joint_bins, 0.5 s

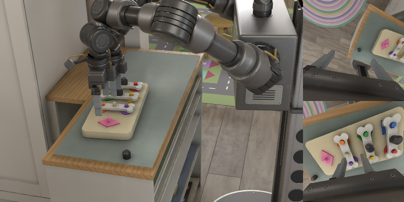R joints 112 -6 -117 74 -68 29 0, 563 0 114, 0 0 -100, -17 -99 0, 42. L joints 137 31 -133 92 -75 38 141, 541 332 259, 0 0 -100, 0 -100 0, 110. Torso joints 638. Base. Camera 237 1617 1024, 10 -86 -51, -99 -10 -4

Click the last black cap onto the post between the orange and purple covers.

128 128 128 128 128 128 128 97 128 128 128 128 128 128 128 255 128 128 128 186
